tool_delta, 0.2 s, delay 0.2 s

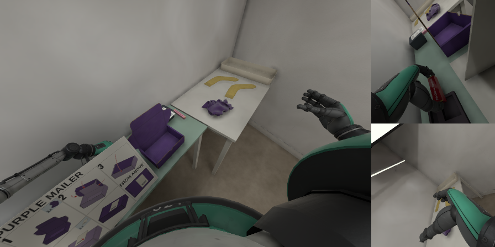R 429 281 351, -70 -1 72, 72 2 70, 96, tips 15 -12 123, 21 106 124, 4 106 125, -13 107 122, -28 104 102. L -402 655 314, 0 100 0, -60 0 -80, 75, tips 15 -4 125, 24 -95 126, 6 -95 125, -9 -40 61, -21 -40 55. Base. Camera 706, 0 76 65, 100 0 0

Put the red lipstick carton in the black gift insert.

R500500500 L510582495500500506486t501489500i500506501m500506500r499499495l500499497 B500500500
